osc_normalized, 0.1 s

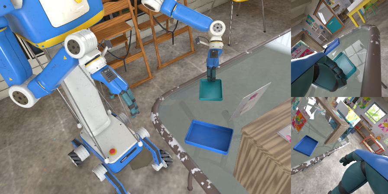R 436 -73 247, 0 0 -100, 100 0 0, 96, tips 15 -12 123, 21 106 124, 4 106 125. L 448 405 18, 9 -13 -99, -54 83 -16, 0, tips 16 -39 124, 21 -53 125, 4 -53 125. Base. Camera 918 -336 782, -58 43 -70, 70 70 -15

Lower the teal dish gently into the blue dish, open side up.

[0.000, 0.000, 0.000, 0.000, 0.000, 0.000, -1.00, 0.000, 0.000, 0.000, 0.000, 0.000, 0.000, 0.000, 0.000, 0.000, 0.000, 0.000, 0.000, 0.000, 0.000, 0.000, 1.00, 0.000, 0.000, 0.000, 0.000, 0.000, 0.000, 0.000, 0.000, 0.000, 0.000, 0.000, 0.000]
